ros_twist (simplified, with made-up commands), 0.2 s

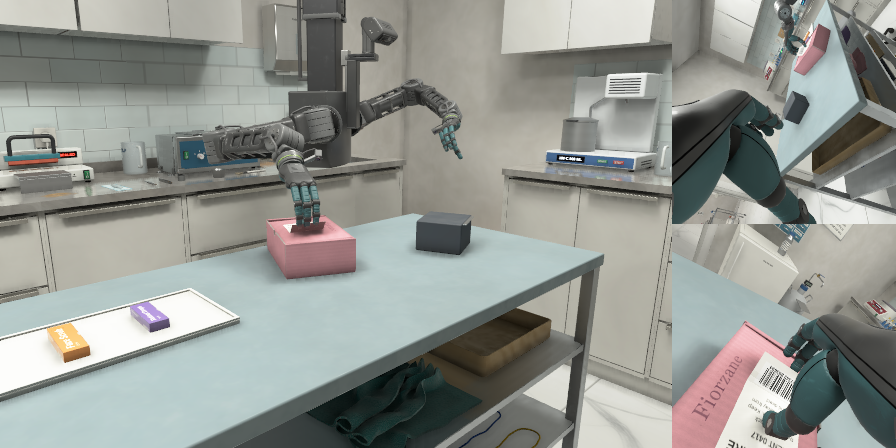R 187 -809 96, 13 -19 -97, 52 -82 23, 63, tips 15 12 123, 22 97 122, 4 84 125, -12 85 122. L 475 -28 181, 38 -45 -81, 34 88 -33, 96, tips 15 12 123, 21 -106 124, 4 -106 125, -13 -107 121. Base. Camera 531 -1852 356, -25 94 -24, 97 26 -1

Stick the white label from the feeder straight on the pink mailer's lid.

right_twist: {linear: {x: 0.005, y: -0.010, z: 0.001}, angular: {x: 0.00, y: 0.00, z: 0.00}}
right_gripper: {position: 0.072}
right_thumb: {thumb_x: -0.004, thumb_y: -0.012, thumb_z: -0.002}
right_index: {index_x: 0.000, index_y: -0.025, index_z: 0.003}
right_middle: {middle_x: 0.000, middle_y: 0.000, middle_z: 0.000}
right_ring: {ring_x: 0.000, ring_y: 0.000, ring_z: 0.000}
left_twist: {linear: {x: 0.000, y: 0.000, z: 0.000}, angular: {x: 0.00, y: 0.00, z: 0.00}}
left_gripper: {position: 0.096}
left_thumb: {thumb_x: 0.000, thumb_y: 0.000, thumb_z: 0.000}
left_index: {index_x: 0.000, index_y: 0.000, index_z: 0.000}
left_middle: {middle_x: 0.000, middle_y: 0.000, middle_z: 0.000}
left_ring: {ring_x: 0.000, ring_y: 0.000, ring_z: 0.000}
cmd_vel: {linear: {x: 0.000, y: 0.000}, angular: {z: 0.00}}
